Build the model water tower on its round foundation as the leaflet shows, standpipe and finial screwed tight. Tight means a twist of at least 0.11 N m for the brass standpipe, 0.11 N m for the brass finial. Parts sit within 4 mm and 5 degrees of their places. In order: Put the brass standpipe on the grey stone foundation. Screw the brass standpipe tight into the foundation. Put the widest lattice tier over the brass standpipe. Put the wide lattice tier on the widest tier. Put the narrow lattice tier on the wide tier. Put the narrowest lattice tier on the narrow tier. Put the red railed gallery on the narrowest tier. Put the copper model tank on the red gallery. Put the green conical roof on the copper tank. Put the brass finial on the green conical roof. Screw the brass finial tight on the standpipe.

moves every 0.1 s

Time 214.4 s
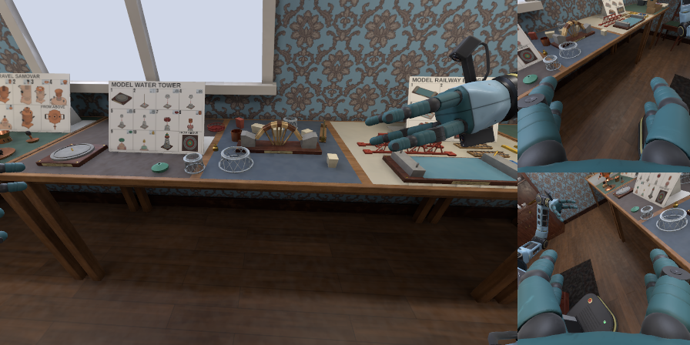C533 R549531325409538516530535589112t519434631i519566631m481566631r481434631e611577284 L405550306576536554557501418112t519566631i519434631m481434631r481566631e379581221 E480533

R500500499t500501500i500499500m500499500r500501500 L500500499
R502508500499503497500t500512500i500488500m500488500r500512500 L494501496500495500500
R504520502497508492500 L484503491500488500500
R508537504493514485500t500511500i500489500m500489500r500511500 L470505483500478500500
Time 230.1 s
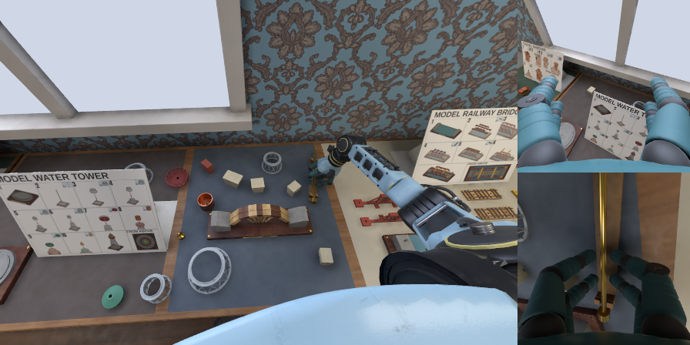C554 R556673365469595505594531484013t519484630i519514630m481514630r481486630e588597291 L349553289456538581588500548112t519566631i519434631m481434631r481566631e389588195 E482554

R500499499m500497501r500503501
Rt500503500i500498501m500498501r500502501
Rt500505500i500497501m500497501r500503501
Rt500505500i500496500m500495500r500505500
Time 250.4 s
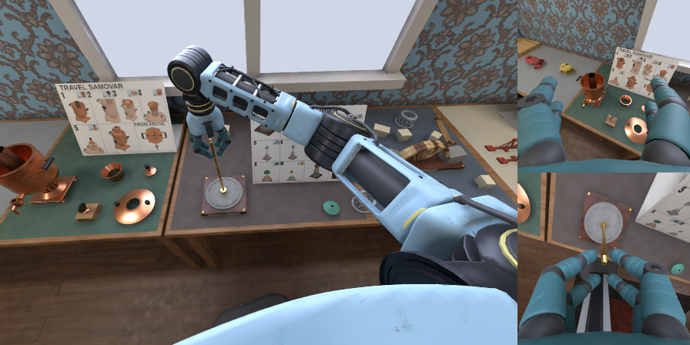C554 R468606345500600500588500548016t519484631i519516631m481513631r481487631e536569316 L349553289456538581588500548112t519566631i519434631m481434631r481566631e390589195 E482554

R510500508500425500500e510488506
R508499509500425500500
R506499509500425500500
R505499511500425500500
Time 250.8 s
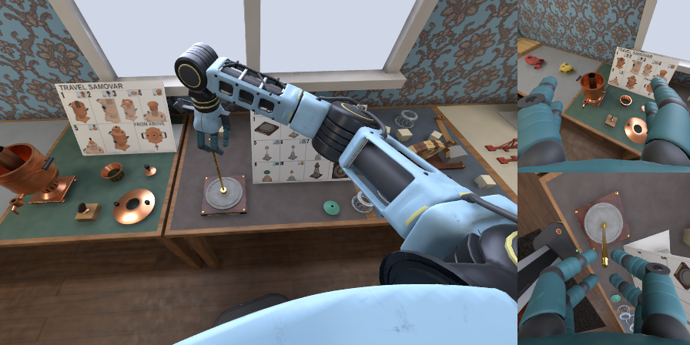C554 R470606348500600500518500598016t519484631i519516631m481515631r481485631e539565317 L349553288456538581588500548112t519566631i519434631m481434631r481566631e390589195 E482554

R502499511500425500500
R499499511500425500500
R496499510500424500500
R494499509500424500500
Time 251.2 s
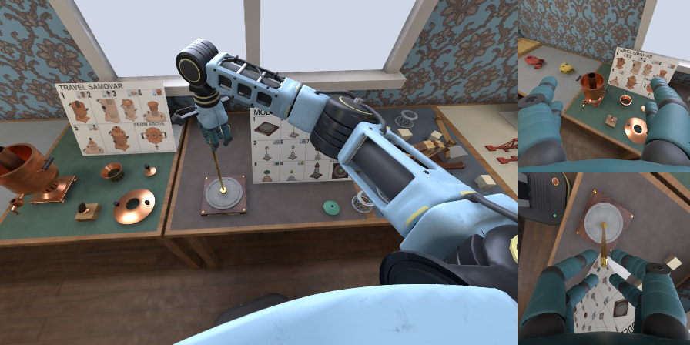C554 R469606352500600500436500577016t519484631i519516631m481515631r481485631e538562318 L349553288456538581588500548112t519566631i519434631m481434631r481566631e390589195 E482554

R492499506500424500500e486487498
R491499504500425500500
R490499502501425500500
R490499499501425500500
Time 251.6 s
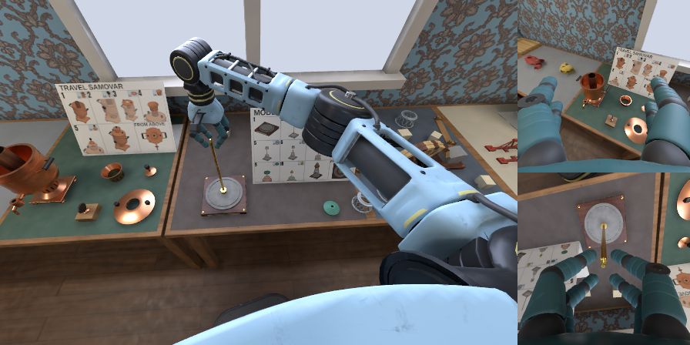C554 R465606354500600500400500499016t519484631i519516631m481515631r481485631e533559317 L349553288456538581588500548112t519566631i519434631m481434631r481566631e390589195 E482554

R489499497501425500500
R490499494500425500500
R492499492500425500500
R494499490500425500500e496494499
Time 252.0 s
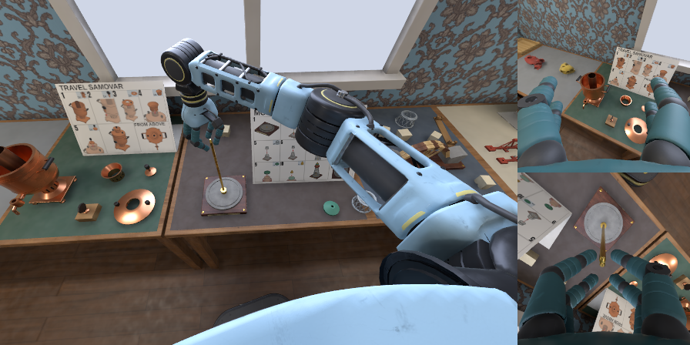C554 R462606352500600500437500422016t519484631i519516631m481515630r481485631e530558316 L349553288456538581588500548112t519566631i519434631m481434631r481566631e390589195 E482554

R496499488500424500500
R499499487500424500500
R501500487500425500500
R504500487500425500500
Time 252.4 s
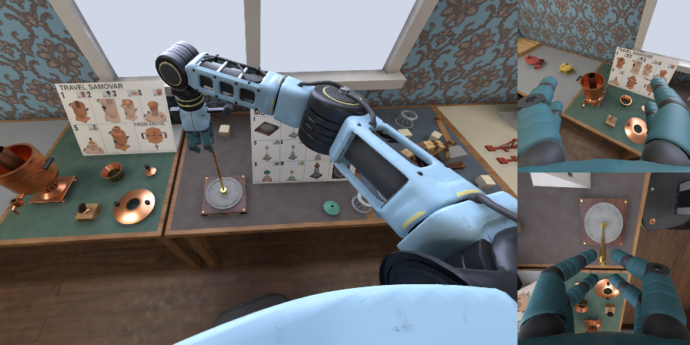C554 R461606348500600500521500402016t519484631i519516631m481515630r481485631e531557316 L349553288456538581588500548112t519566631i519434631m481434631r481566631e390589195 E482554

R506500488500425500500
R507499491500438500500
R506499495500462500500
R503499497500483500500
